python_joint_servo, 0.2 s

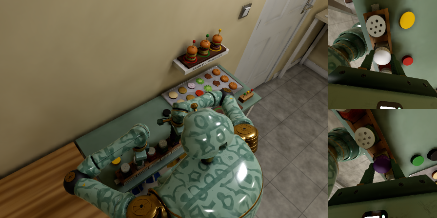R joints 74 41 -72 134 -149 131 148, 338 -147 99, 0 -1 -100, 96 -29 0, 45. L joints 75 26 -74 127 127 -136 -147, 340 74 100, 0 0 -100, 92 -40 0, 45. Torso joints 319. Base. Camera -86 384 1144, 44 -44 -78, -62 -78 9
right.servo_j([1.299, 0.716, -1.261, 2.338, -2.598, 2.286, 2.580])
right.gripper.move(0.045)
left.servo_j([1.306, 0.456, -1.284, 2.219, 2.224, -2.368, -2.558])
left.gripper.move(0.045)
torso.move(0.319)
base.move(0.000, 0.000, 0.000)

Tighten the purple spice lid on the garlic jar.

right.servo_j([1.302, 0.713, -1.264, 2.334, -2.601, 2.279, 2.572])
right.gripper.move(0.037)
left.servo_j([1.295, 0.459, -1.284, 2.218, 2.214, -2.368, -2.561])
left.gripper.move(0.037)
